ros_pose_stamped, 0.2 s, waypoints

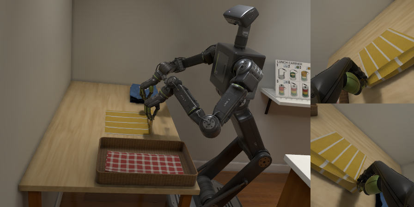R 468 -145 105, -5 -1 -100, 100 1 -5, 0, tips 13 38 124, 22 49 125, 3 50 125, -13 47 122, -27 49 109. L 463 95 104, -4 0 -100, -100 -2 4, 0, tips 16 -33 123, 21 -46 124, 3 -45 125, -13 -47 122, -28 -49 109. Base. Camera 668 1410 722, -15 -91 -38, -98 11 13
right_pose: {position: {x: 0.4675, y: -0.1452, z: 0.1048}, orientation: {x: -0.703, y: -0.711, z: 0.024, w: 0.015}}
right_gripper: {position: 0.0000}
right_thumb: {thumb_x: 0.0134, thumb_y: 0.0384, thumb_z: 0.1242}
right_index: {index_x: 0.0217, index_y: 0.0490, index_z: 0.1252}
right_middle: {middle_x: 0.0034, middle_y: 0.0501, middle_z: 0.1253}
right_ring: {ring_x: -0.0127, ring_y: 0.0468, ring_z: 0.1219}
right_little: {little_x: -0.0273, little_y: 0.0486, little_z: 0.1093}
left_pose: {position: {x: 0.4634, y: 0.0953, z: 0.1036}, orientation: {x: 0.715, y: -0.699, z: -0.017, w: 0.015}}
left_gripper: {position: 0.0000}
left_thumb: {thumb_x: 0.0158, thumb_y: -0.0327, thumb_z: 0.1233}
left_index: {index_x: 0.0207, index_y: -0.0461, index_z: 0.1242}
left_middle: {middle_x: 0.0028, middle_y: -0.0453, middle_z: 0.1249}
left_ring: {ring_x: -0.0126, ring_y: -0.0472, ring_z: 0.1220}
left_little: {little_x: -0.0280, little_y: -0.0491, little_z: 0.1093}
base: {forward: 0.0000, left: 0.0000, turn_left: 0.000}

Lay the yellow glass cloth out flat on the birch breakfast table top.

right_pose: {position: {x: 0.4998, y: -0.1452, z: 0.1176}, orientation: {x: -0.702, y: -0.710, z: 0.037, w: 0.029}}
right_thumb: {thumb_x: 0.0193, thumb_y: 0.0691, thumb_z: 0.1089}
right_index: {index_x: 0.0186, index_y: 0.0309, index_z: 0.1162}
right_middle: {middle_x: 0.0049, middle_y: 0.0417, middle_z: 0.1206}
right_ring: {ring_x: -0.0127, ring_y: 0.0474, ring_z: 0.1218}
right_little: {little_x: -0.0272, little_y: 0.0486, little_z: 0.1093}
left_pose: {position: {x: 0.4932, y: 0.0958, z: 0.1146}, orientation: {x: 0.715, y: -0.698, z: -0.031, w: 0.027}}
left_thumb: {thumb_x: 0.0188, thumb_y: -0.0611, thumb_z: 0.1113}
left_index: {index_x: 0.0189, index_y: -0.0303, index_z: 0.1168}
left_middle: {middle_x: 0.0049, middle_y: -0.0380, middle_z: 0.1207}
left_ring: {ring_x: -0.0126, ring_y: -0.0479, ring_z: 0.1220}
